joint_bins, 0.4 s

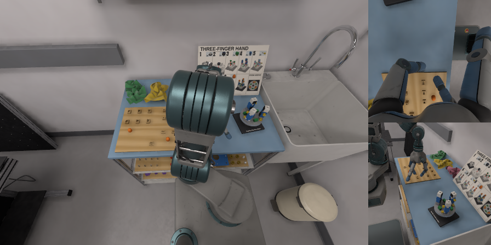R joints -53 67 -6 136 8 50 -155, 396 36 132, -2 -9 -100, -70 71 -5, 33, tips 0 -26 158, 124 0 138, 0 26 157, -124 0 138. Torso joints 592. Base. Head -2 57. Camera 10 161 731, 55 -2 -83, -3 -100 0

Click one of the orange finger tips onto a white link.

62 174 151 136 107 96 127 52 128 128 128 128 128 128 128 128 128 128 128 128 128 128 128 128 128 128
